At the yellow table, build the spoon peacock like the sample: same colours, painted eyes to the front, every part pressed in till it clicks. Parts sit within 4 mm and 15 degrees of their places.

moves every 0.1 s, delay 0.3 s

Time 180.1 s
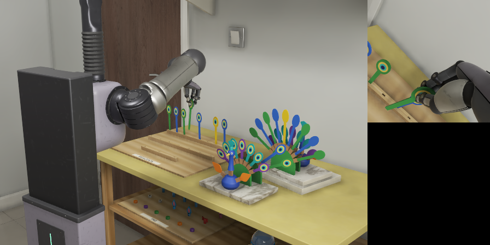C516 R508623742497600508573497568000t514535604i520544606m505543605r492534550e506567652

R531479437506500506500
R534480438506500505500
R536482439506500505500r499501499
R537483439506500504500
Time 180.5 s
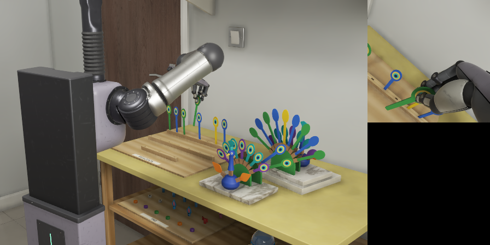C516 R515615722491598517573495568000t514535604i520544606m505543605r492534548e519559630

R538485440505500504500e513528426
R538486441505500504500
R539487441504500504500
R539488441505500504500
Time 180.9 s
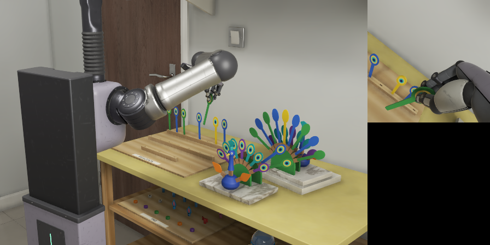C516 R526609703486596523574494567000t514535604i520544606m505543605r491535547e527562605

R540490441505500504500
R539492441505500503500
R539494440504500503500
R538495440504500503500
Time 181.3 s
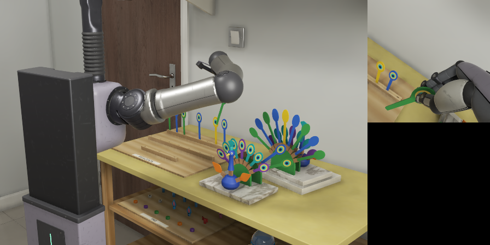C516 R539605685482594529574494567000t514535604i520544606m505543605r491536547e529573583

R538496439504500504500
R537498439505500504500
R536501438504500503500t503536476r500501500
R534504437504500503500
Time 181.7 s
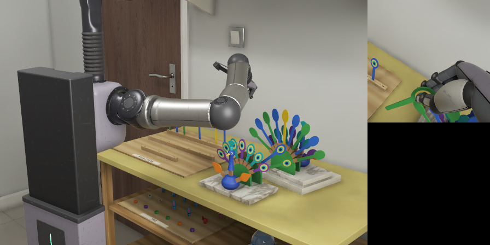C516 R551603666478592534574493567000t514535604i520544606m505543605r491536547e526588568

R532507436504500503500
R530510436505500503500
R526515436505500503500
R522519438504500503500
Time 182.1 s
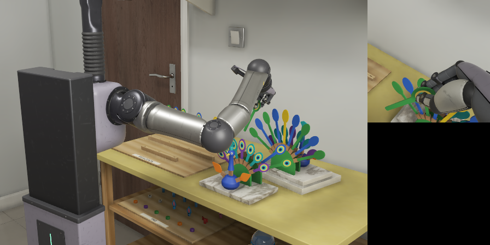C516 R561603649475589538575492566000t514535604i520544606m505543605r491536547e520602560

R515522446504500503500
R509524456503500503500
R502524471
R498522484501500501500
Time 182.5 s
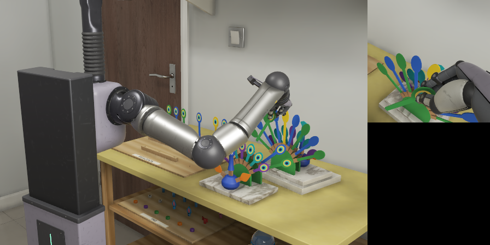C516 R571608626472585544575491566000t513535604i520544606m505543605r491536547e515612556

R496515494
R497508499
hold
hold
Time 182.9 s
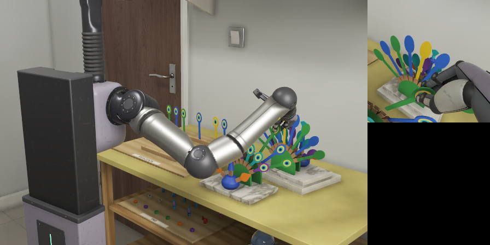C516 R572615616470584546575491565000t513535604i520544606m505543605r491536547e510618554

hold
hold
hold
hold
R499499502
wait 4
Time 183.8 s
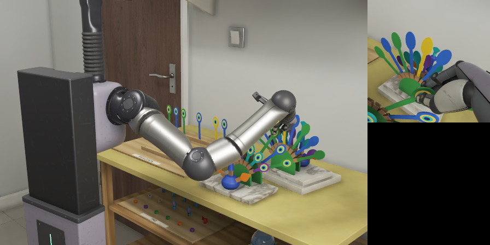C516 R572617616470584546575491565000t513535604i520544606m505543605r491536547e509619554

R500502503499498500500
R500505504498497499500t502536477i494480489m498482489
R499506505
R498507505
R496507505499499500500i494481490m498480487
